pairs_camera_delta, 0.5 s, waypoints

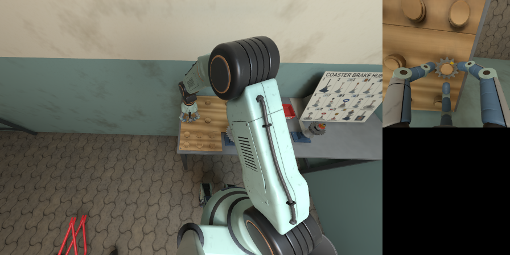R -12 -66 800, 0 46 89, -90 -39 20, 51, tips 0 -33 146, 29 17 147, -29 17 147. Base. Camera 1507, 0 -46 -89

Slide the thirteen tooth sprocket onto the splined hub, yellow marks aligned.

position x=-1 y=+5 z=+8 rotation rx=+0.0 ry=+0.0 rz=+0.0 grip=-11 thumb thumb_x=+0 thumb_y=+11 thumb_z=+0 index index_x=-9 index_y=-5 index_z=+0 middle middle_x=+9 middle_y=-6 middle_z=+0 | base forward=+0 left=+0 turn_left=+0.0
